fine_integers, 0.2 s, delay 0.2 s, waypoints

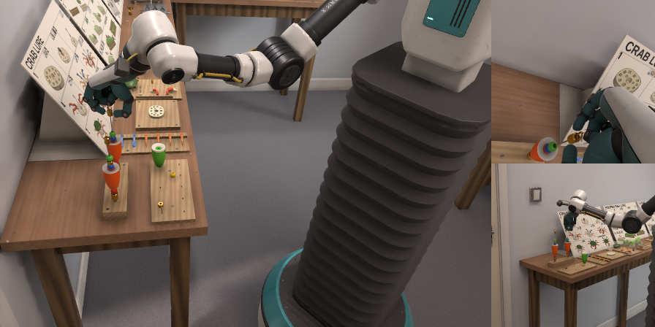R 564 -457 183, 1 1 -100, 50 -87 -1, 9, tips 18 30 106, 18 65 108, 6 43 74, -10 40 66, -21 39 59. Base. Camera 949 247 691, -61 -49 -62, -69 72 10
56394,-45682,18310,-30267,-8074,-146,943,1785,2961,10618,1770,6482,10790,609,4326,7383,-990,4016,6578,-2143,3938,5928,0,0,0

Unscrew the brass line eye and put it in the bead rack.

56401,-45565,18248,-31222,3540,39,977,1781,2956,10618,1790,6536,10784,607,4364,7332,-992,4019,6515,-2120,3937,5907,46,41,1
